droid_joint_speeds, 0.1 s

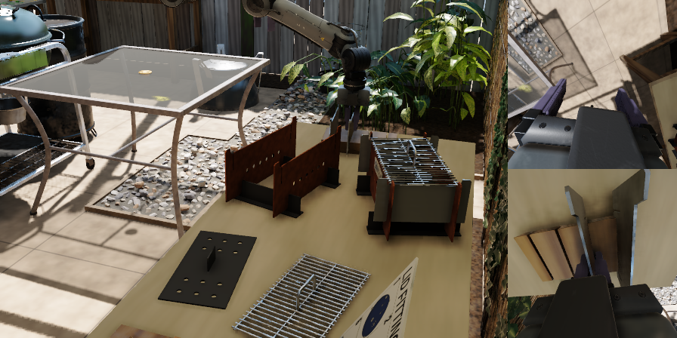R joints 25 3 54 51 42 -61 45, 389 -528 70, 0 -1 -100, -71 71 -1, 14. L joints 7 -2 -18 99 0 -107 18, 450 111 276, 0 0 -100, 0 -100 0, 94. Torso joints 678. Base. Camera -711 -1831 661, 46 79 -40, 87 -50 0

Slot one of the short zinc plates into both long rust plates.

[0.00, 0.00, 0.00, 0.00, 0.00, 0.00, 0.00, 1.00, 0.00, 0.00, 0.00, 0.00, 0.00, 0.00, 0.00, 0.00, 0.000, 0.000, 0.000, 0.00]
